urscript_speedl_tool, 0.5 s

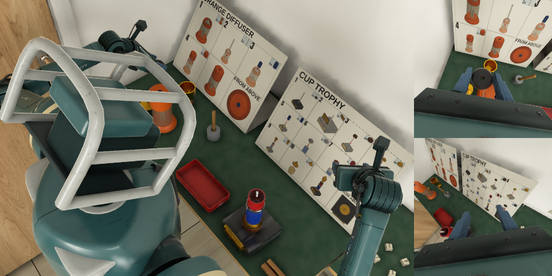R 330 906 599, 4 68 73, 100 0 -5, 59. L -156 1041 1083, 52 74 43, 63 1 -78, 47. Base. Camera 2021, 0 80 60, 100 0 0

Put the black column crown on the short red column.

speedl(in_tool([0.000, 0.000, 0.000, 0.00, 0.00, 0.00]), a=5) # right
rq_move(119) # right
speedl(in_tool([0.016, 0.226, -0.067, -0.39, 0.00, 0.42]), a=5) # left
rq_move(170) # left
set_base([0.000, 0.000, 0.000])
